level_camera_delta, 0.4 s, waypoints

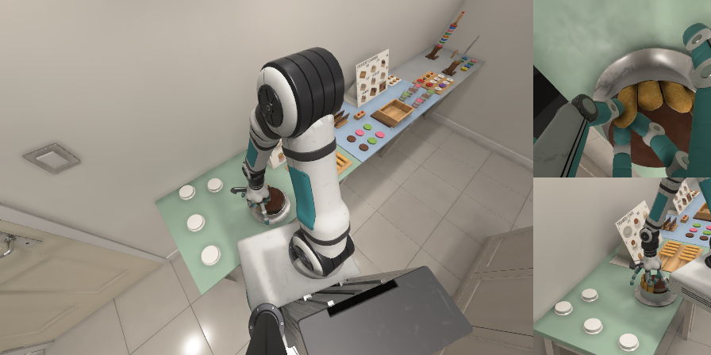R -36 774 349, 4 99 -12, 77 4 63, 10, tips 0 -11 146, 89 -29 145, 8 12 146, -8 11 146, -100 -32 140. Base. Camera 888, 0 84 54, 100 0 0

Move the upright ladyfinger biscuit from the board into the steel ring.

R499515501501500499490t500510494i501500500m500494498r501493497l500500500 B500500500
